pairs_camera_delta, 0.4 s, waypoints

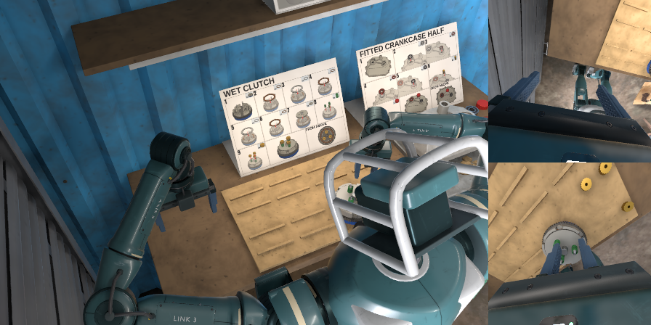R 356 34 1305, 6 68 73, 99 3 -11, 34. L -125 119 982, 6 68 73, 92 -32 22, 110. Base. Camera 1126, -6 -68 -73

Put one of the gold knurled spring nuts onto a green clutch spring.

R: position x=+75 y=-16 z=+114 rotation rx=-1.6 ry=-19.3 rz=-21.0 | L: position x=+0 y=+0 z=+0
